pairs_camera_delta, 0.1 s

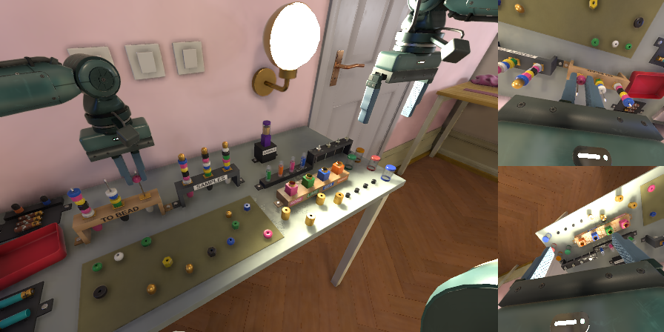R 303 -115 456, 0 81 59, -96 17 -24, 110. L -250 23 457, 1 80 59, -85 32 -42, 17. Base. Camera 1209, 0 -81 -59

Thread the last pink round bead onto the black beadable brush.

R: position x=+0 y=+0 z=+0 | L: position x=-41 y=-21 z=-14 rotation rx=+0.0 ry=-0.4 rz=+0.1 grip=-17 | base forward=+0 left=+0 turn_left=+0.0
